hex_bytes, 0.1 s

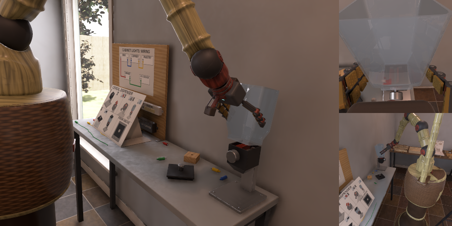R 262 214 792, 59 65 47, 63 -1 -78, 110. Camera 511, 1 25 97, 100 -5 0

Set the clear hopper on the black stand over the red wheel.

8057EC80B800800800328
